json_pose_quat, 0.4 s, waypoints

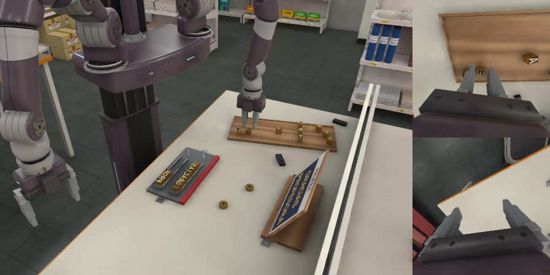R 293 -521 173, -1 1 -100, 0 100 1, 94. L 297 226 48, -1 0 -100, 95 31 -1, 29. Base. Camera 945 -686 751, -57 59 -57, 73 69 -2
{"right": {"position": [0.293, -0.521, 0.173], "rotation": [0.003, 0.000, -1.000, -0.004], "gripper": 0.094}, "left": {"position": [0.297, 0.226, 0.048], "rotation": [0.003, -0.589, -0.808, 0.003], "gripper": 0.029}, "base": [0.000, 0.000, 0.000]}

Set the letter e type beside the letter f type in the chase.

{"right": {"position": [0.294, -0.521, 0.173], "rotation": [0.001, 0.000, -1.000, 0.000]}, "left": {"position": [0.297, 0.226, 0.034], "rotation": [0.003, -0.589, -0.808, 0.002]}}
